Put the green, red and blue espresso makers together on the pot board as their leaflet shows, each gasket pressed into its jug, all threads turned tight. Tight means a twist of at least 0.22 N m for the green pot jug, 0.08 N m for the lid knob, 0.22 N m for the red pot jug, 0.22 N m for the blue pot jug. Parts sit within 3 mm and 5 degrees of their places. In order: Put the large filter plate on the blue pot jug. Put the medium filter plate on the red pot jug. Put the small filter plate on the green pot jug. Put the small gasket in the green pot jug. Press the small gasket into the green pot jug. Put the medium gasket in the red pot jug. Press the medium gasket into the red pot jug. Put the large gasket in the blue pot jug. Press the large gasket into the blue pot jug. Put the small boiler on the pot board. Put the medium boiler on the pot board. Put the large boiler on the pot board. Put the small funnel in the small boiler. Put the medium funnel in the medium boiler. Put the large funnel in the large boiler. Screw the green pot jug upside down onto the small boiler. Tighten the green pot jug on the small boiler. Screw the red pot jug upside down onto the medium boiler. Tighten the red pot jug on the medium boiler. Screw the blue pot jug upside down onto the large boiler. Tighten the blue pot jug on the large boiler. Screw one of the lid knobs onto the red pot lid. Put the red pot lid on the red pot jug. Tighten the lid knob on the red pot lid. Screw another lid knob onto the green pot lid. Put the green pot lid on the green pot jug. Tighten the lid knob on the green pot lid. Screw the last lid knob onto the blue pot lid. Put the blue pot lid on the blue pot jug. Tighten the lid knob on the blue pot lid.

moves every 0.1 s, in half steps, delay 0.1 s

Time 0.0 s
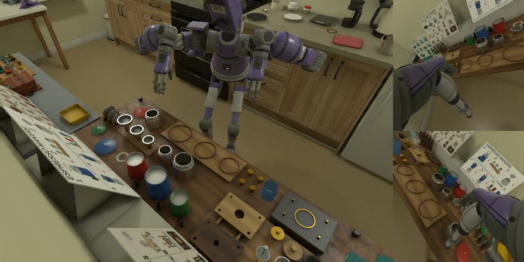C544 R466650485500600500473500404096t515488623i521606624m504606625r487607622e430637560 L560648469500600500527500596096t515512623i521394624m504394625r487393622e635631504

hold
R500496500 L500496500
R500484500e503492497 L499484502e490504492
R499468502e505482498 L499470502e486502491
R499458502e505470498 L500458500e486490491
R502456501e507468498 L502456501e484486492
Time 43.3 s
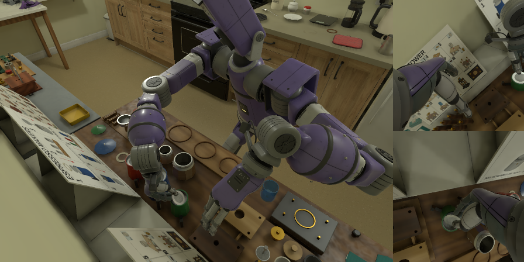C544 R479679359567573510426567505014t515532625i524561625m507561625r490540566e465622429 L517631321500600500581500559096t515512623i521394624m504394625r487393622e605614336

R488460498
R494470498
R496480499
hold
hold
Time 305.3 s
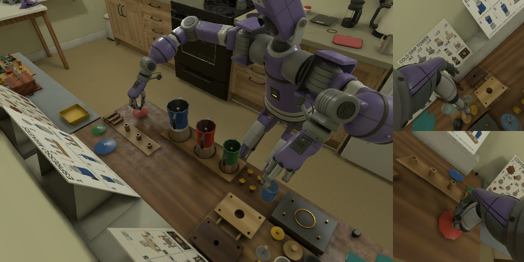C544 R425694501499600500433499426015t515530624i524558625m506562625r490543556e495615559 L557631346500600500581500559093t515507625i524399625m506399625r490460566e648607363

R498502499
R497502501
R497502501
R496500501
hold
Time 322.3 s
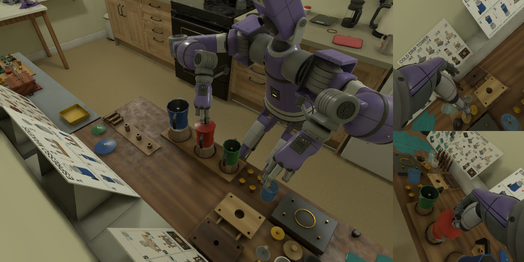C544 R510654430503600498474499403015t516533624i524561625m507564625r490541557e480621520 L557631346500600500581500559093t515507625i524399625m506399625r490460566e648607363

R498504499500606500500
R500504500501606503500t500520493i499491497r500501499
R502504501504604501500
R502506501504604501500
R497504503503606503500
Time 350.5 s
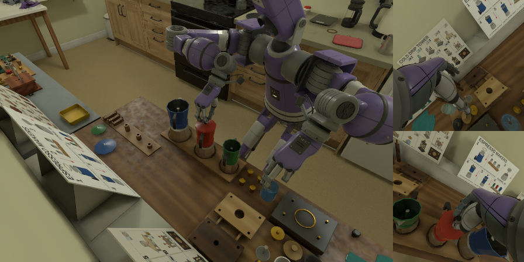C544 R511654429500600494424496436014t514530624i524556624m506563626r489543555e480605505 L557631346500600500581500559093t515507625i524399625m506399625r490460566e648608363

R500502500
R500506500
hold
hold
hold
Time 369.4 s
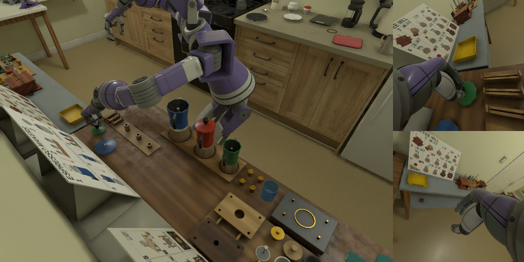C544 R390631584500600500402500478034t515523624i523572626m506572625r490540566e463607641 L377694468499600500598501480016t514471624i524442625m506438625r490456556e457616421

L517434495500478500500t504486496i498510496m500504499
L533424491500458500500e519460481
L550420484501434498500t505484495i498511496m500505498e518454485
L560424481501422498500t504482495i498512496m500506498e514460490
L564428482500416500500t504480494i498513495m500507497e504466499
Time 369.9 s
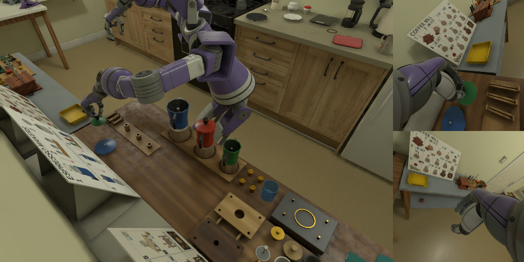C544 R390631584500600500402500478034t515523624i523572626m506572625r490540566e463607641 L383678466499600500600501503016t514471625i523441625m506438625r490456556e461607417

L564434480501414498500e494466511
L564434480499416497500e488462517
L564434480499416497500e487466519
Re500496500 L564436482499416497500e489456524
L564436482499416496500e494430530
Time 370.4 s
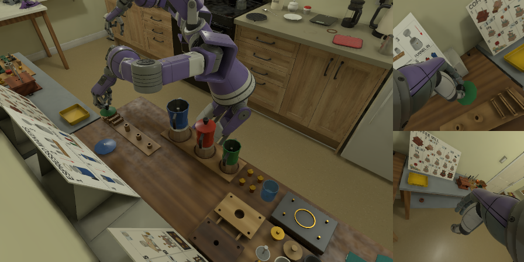C544 R390631584500600500402500478034t515523624i523572626m506572625r490540566e462607641 L402657460499600500562501579016t514471624i524442625m507438625r490456556e461598418

L564436482499416496500e505408534
L557438484499424497500e516404533
L545454488499442497500e518426528
L529472491499464497500e512454519
L510486495501482498500t505480494e505478510
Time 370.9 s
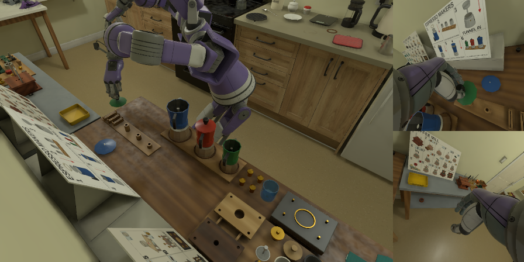C544 R390631584500600500402501478034t515523624i523572626m506572625r490540566e463607641 L417642456499600500497500600016t514471624i524442625m507438625r490456556e464577426

Lt505483495i497512496m499505498
L500502500t505486496i497510496m499504498
hold
Li498510496
Lt503485496m500503499 B500500504
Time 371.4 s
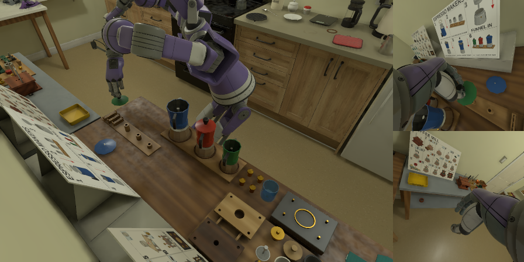C544 R390631584500600500402500478034t515523624i523572626m506572625r490540566e463607641 L419640455500600500489500599016t516471625i523441625m506439625r490456556e464575427

B501499511
B501498520
B501498528
B502498536
B502497543
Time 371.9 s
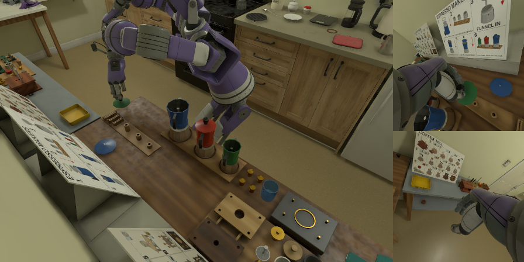C544 R387631579500600500403500474034t515523624i523572626m506572625r490540566e456607638 L422640451500600500485500599016t516471625i524441625m506438625r490456556e469575424

B503496549
B503496556
B503495561
B503495567
Lt502486496 B504495572
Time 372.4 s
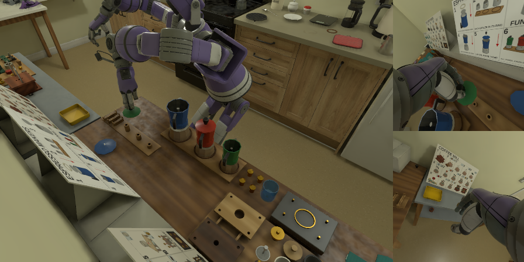C544 R377631551500600501411501455034t515523624i523572626m506572625r490540566e433607624 L437640434500600500464500593016t516471625i524441625m506438625r490456556e488575418

B504495575
B504494577
B504494579
B505494581
B505494581
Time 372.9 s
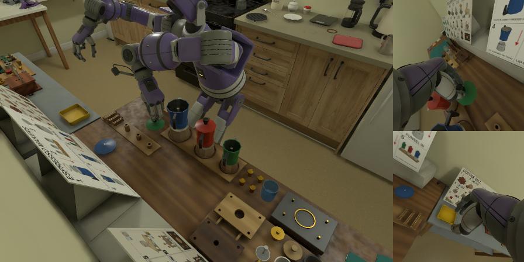C544 R373631511500600501428501431034t515523624i523572626m506572625r490540566e405607597 L464640416500600500439500579016t515471624i524441625m506438625r490456556e518575415

B505494582
B504495580
B504495577
B504495574
L500500500501500498500 B504495571
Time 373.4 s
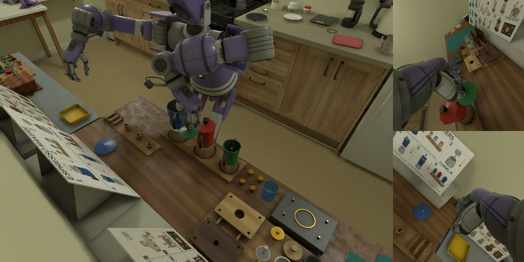C544 R379631473500600501450501413034t515523624i523572626m506572625r490540566e385607561 L494640407500600500419500559016t515471624i524441625m506438625r490456556e548575422

B503495566
B503495561
B503496556
B503496550
B502497542
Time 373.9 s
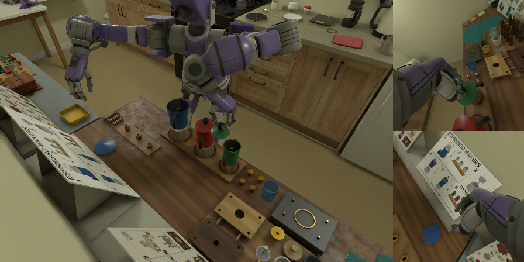C544 R397631438500600501476501403034t515523624i523572626m506572625r490540566e378607528 L525640406500600501406500535016t515471624i524441625m506438625r490456556e570575434

B502498535
B501498528
L500500500 B501498519
B501499511
hold
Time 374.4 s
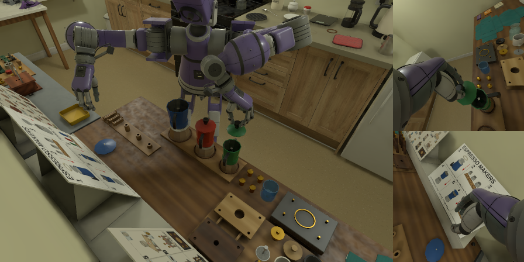C544 R407631424500600501488501401034t515523624i523572626m506572625r490540566e378607512 L538640409500600501403500523016t515471624i524441625m506438625r490456556e580575442

hold
hold
hold
hold
hold
L504520501
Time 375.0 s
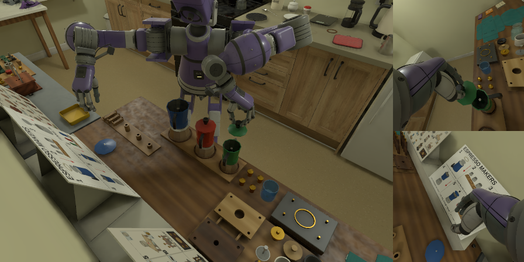C544 R408631424500600500489500401034t515523624i523572626m506572625r490540566e378607511 L539640409500600501402500522016t515471624i524441625m506438625r490456556e580575442

L508540503500498500500
L508540503
L504526501497498501500
L502514501
L502504501500500500500
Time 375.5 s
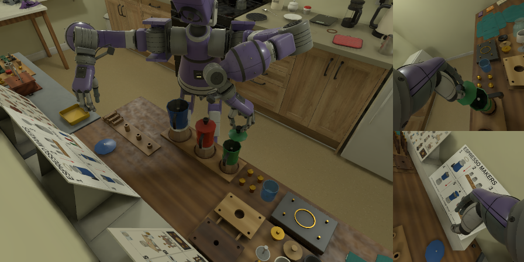C544 R408631424500600501489500401034t515523624i523572626m506572625r490540566e378607511 L540648409500600500402500521016t515471624i524441625m506438625r490456556e581578441

L500500500
hold
hold
L482510491503500499500
L468524482505500498500
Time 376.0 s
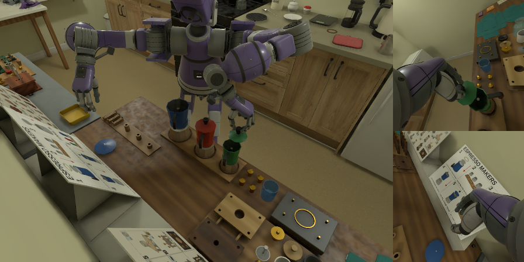C544 R408631424500600500489500401034t515523624i523572626m506572625r490540566e378607511 L540648409500600500402500521016t515471624i524441625m506438625r490456556e581579441

L476536485505500498500
L491542495t503484496i498511496m500504499
L500534500t502486497m500503499
L502522501
L500514500t503486496i498510496e496500499
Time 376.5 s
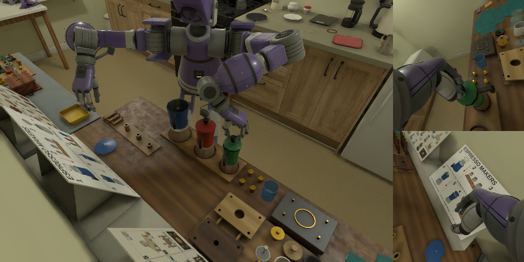C544 R408631424500600500489500401034t515523624i523572626m506572625r490540566e378607511 L536657407502600503402501521016t514471625i524441625m506438625r490456556e575584436

L499510502
hold
Li498510497
hold
hold
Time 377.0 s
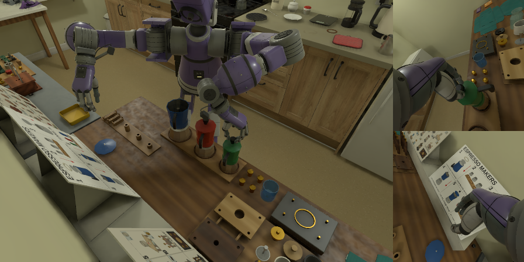C544 R408631424500600500489500401034t515523624i523572626m506572625r490540566e378607511 L536659407501600503402501521016t514471625i524441625m506438625r490456556e574584436

L500502500500504500500
L500502500500508500500
L501502498500532500500t504485496i498511496m500504498
L501504498500570500500t504483495m500505498
L498502499500596500500t504481494i498512495m500506498
L498502499500606500500t504480494i498513495
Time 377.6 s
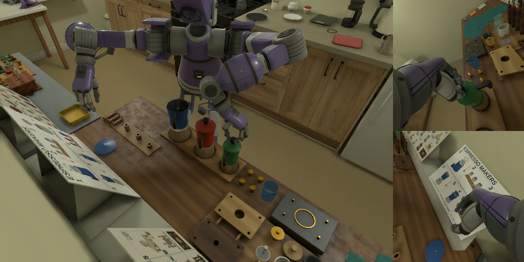C544 R408631424500600500489500401034t515523624i523572626m506572625r490540566e378607511 L536659407502600502411501546016t514471625i524442625m506438625r490456556e578583437

L498504499500606500500
L500502500499606502500
L500502500501604503500
L500504500500606500500
L499504502500604500500
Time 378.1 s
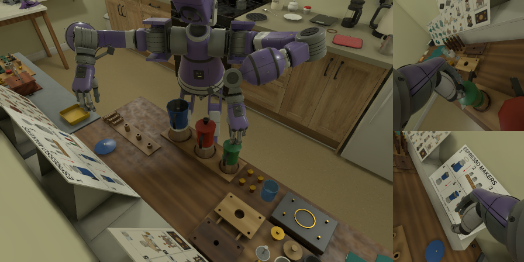C544 R408631424500600500489500401034t515523624i523572626m506572625r490540566e378607511 L535659407503600500490500600015t514471624i525442625m507438625r490456556e601588450

L499504502502604501500
L500504500501606503500
L499502502504596508500
L497502501507588509500
L500502500505596504500
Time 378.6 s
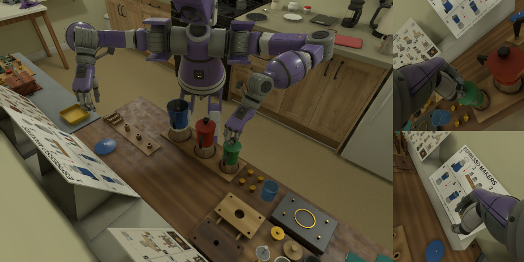C544 R408631424500600500489500401034t515523624i523572626m506572625r490540566e378607511 L535659407503600499571499570015t514471624i525442625m507438625r490456556e615595462

L503504499494616500500
L501504496491618501500
L501504498497612503500
L500506500502608501500
L500504500502606501500t505480494i496513495
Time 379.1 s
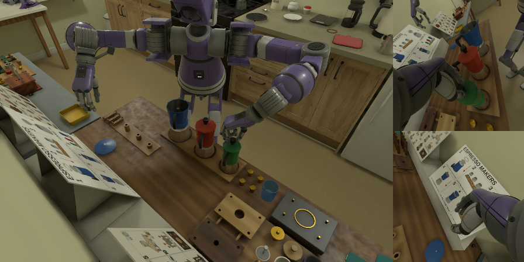C544 R408631424500600500489500401034t515523624i523572626m506572625r490540566e378607511 L535659407499600497595500470015t515471625i525442625m507438625r490456556e607602451

L500504500502602501500
L500504500501604498500
L498504499501606498500
L498504499501606498500
L500502500501604498500
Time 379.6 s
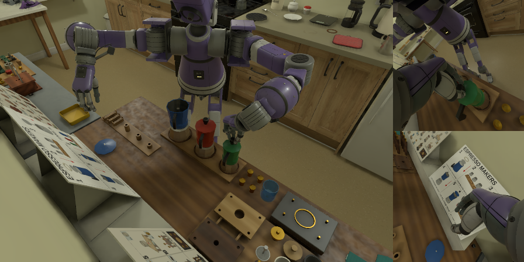C544 R408631424500600500489500401034t515523624i523572626m506572625r490540566e378607511 L536659408496600499536500407016t516471625i523442625m507439625r490456556e588605436

L500504500501606498500
L498504499501606498500
L498502499501582498500
L500502500501540498500t502480494
hold
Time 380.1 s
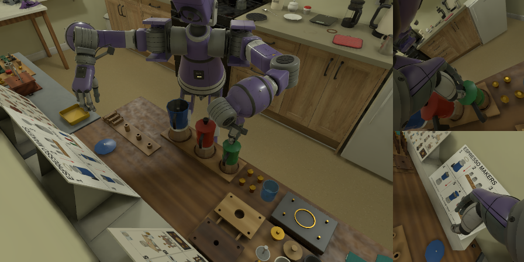C544 R408631424500600500489500401034t515523624i523572626m506572625r490540566e378607511 L536659407497600503439500420016t516471625i523441625m507439625r490456556e575602431

hold
hold
L500500500500500500500
hold
hold
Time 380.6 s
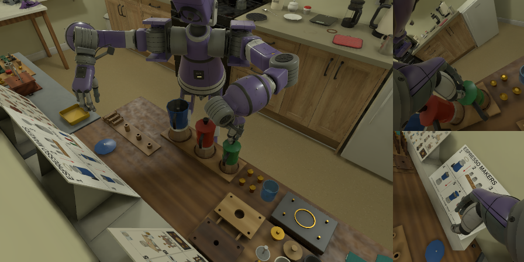C544 R408631424500600500489500401034t515523624i523572626m506572625r490540566e378607511 L536659407498600503436501423016t515471625i523442625m507439625r490456556e575602431

hold
L499502502500498500500t502488497i499508497m500503499
L499502502500494500500t500498500i500501500m500501500e498496499
L500502500500494500500t500501500i500499500m500499500e497486501
L500504500500494500500t500501500i499498500m500498500e497486501
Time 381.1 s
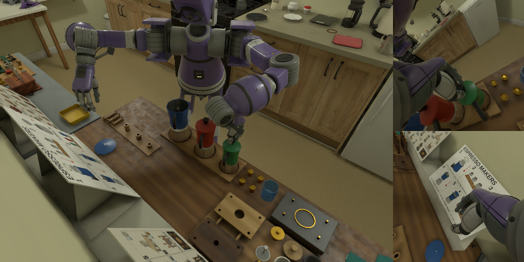C544 R408631424500600500489500401034t515523624i523572626m506572625r490540566e378607511 L536659407498600502437500423016t515471625i524442625m507439625r490456556e575601431

L498502499500492500500t501501500i499498500m500498500e497490501
L498500499500482500500t500502500i500497500m500497500e498494499
L499500502500446500500t500506500i500490500m500494500r500501503
L501500503500410500500t500504500m500494500r500503506e533508510
L500496500500394500500t500501500i500494500r500503506
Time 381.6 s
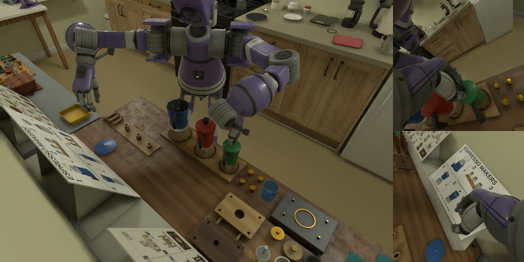C544 R408631424500600501489501401034t515523624i523572626m506572625r490540566e378608511 L536660408498600502456501410025t515475625i523436626m507434625r490457556e576600432

L497498501500390500500r500502506
L497500501500388500500r500501504
L497498501499388502500r500500503e583502547
L500498500499390502500r500500502
L500498500499390502500e582494561
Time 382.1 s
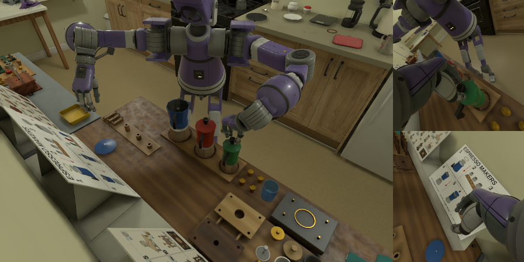C544 R408631424500600501489500401034t515523624i523572626m506572625r490540566e378607511 L535660408498600498555500416031t515476625i523430626m507430625r490460565e593601440

L498500499499390502500
L498500499499390502500
L500498500497400501500e553488561
L500498500497408501500
L498498499499418502500e525476538
